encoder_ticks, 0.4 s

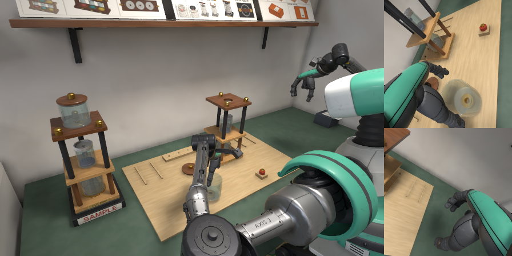R joints 129 68 -71 121 -92 105 -121, 436 -249 351, 0 0 -100, 98 -17 0, 64, tips 15 7 125, 24 86 125, 7 87 125, -10 40 66, -22 39 59. L joints 72 93 -55 131 103 -56 -15, 419 241 130, 0 0 -100, -63 78 0, 96, tips 15 9 124, 24 -103 125, 6 -103 125, -10 -40 66, -21 -39 60. Torso joints 170. Base. Camera -79 665 660, 74 -48 -46, -54 -84 2
3516,2825,1243,3427,1000,3243,676,64,15,7,125,24,86,125,7,87,125,-10,40,66,-22,39,59,2871,3101,1420,3537,3218,1407,1876,96,15,9,124,24,-103,125,6,-103,125,-10,-40,66,-21,-39,60,170,0,0,2048

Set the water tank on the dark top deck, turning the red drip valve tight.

3516,2825,1243,3427,1001,3243,676,64,15,8,125,24,86,125,7,86,125,-10,40,66,-21,39,58,2842,3098,1396,3531,3191,1445,1863,96,15,9,124,24,-103,125,6,-104,125,-10,-40,66,-21,-39,60,170,0,0,2048
